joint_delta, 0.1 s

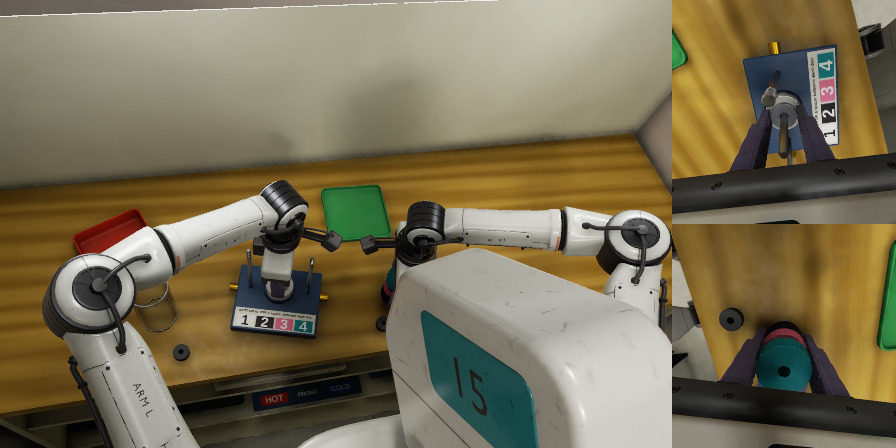R joints 101 31 -111 102 -84 74 -6, 445 -121 15, 0 0 -100, 96 -26 0, 51. L joints 112 24 -118 93 -70 71 135, 478 108 62, 0 0 -100, -96 27 0, 35. Torso joints 337. Camera 43 187 990, 50 -19 -85, -19 -98 11

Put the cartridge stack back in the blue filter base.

R500500500500500500500497 L500500500500500500500515
